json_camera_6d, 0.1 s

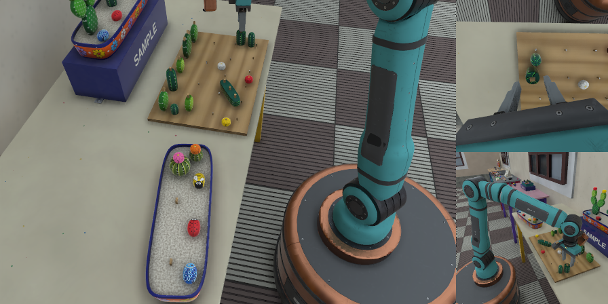R 46 -441 1290, 0 63 78, 4 78 -63, 47. Camera 1583, 0 -62 -78
{"arm": {"position": [0.046, -0.441, 1.290], "rotation": [0.999, -0.029, 0.028, 0.040, 0.775, -0.631], "gripper": 0.047}}

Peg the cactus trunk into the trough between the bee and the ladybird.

{"arm": {"position": [0.046, -0.439, 1.292], "rotation": [0.999, -0.028, 0.026, 0.038, 0.777, -0.629], "gripper": 0.047}}
